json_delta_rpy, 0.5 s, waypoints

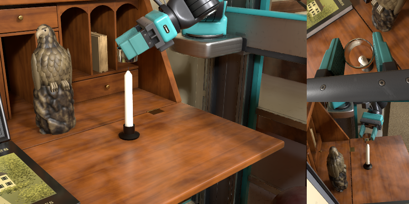R 623 31 211, 77 -39 -50, -45 -89 0, 45. Camera 1093 670 375, -61 -71 -34, -76 65 1

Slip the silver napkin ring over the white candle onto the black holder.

{"arm": {"position": {"x": -0.4, "y": 1.5, "z": -117.1}, "rotation": {"roll": -0.1, "pitch": 0.0, "yaw": 0.4}, "grip": 0.38}}
